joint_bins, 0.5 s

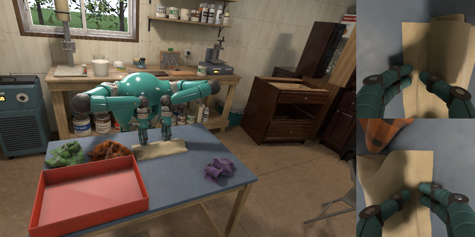R joints 122 60 -78 135 81 -87 -78, 419 -87 24, 28 -1 -96, -96 -1 -28, 12, tips 0 -16 146, 12 13 147, -12 13 146. L joints 136 55 -94 132 -96 76 108, 412 58 20, 27 0 -96, 96 0 27, 10, tips 0 14 146, 12 -13 147, -12 -13 146. Torso joints 323. Base. Camera 1330 -353 689, -79 40 -46, 40 91 11

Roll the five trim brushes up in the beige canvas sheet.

127 129 132 125 145 129 124 53 128 123 127 128 133 128 128 132 128 126 128 132 125 144 127 121 45 128 133 128 128 123 128 128 123 128 128 128 128 128
